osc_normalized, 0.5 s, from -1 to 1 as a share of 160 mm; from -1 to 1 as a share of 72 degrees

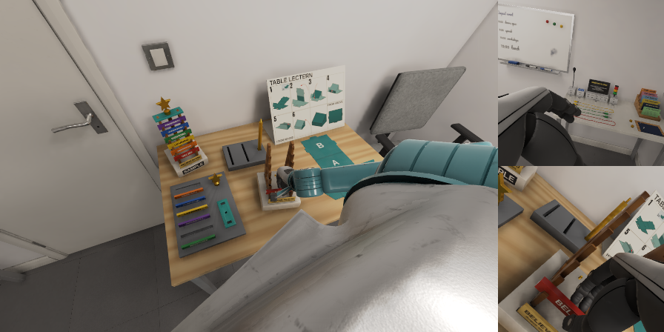R 290 -390 888, 0 -2 -100, 83 -55 1, 16, tips 15 31 124, 21 62 125, 4 63 125. L 381 484 1344, 75 14 -64, 15 -99 -4, 96, tips 15 12 123, 21 -106 124, 4 -106 125. Base. Head -42 51. Camera 90 -51 1479, 47 -42 -77, -67 -75 0

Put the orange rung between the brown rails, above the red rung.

[-0.005, 0.004, 0.065, -0.002, -0.003, 0.000, 0.58, 0.000, 0.000, 0.000, 0.000, 0.006, 0.000, 0.000, 0.000, 0.000, 0.000, 0.000, 0.000, 0.000, 0.000, 0.000, -1.00, 0.000, 0.000, 0.000, 0.000, 0.000, 0.000, 0.000, 0.000, 0.000, 0.000, 0.000, 0.000, 0.000, 0.000]
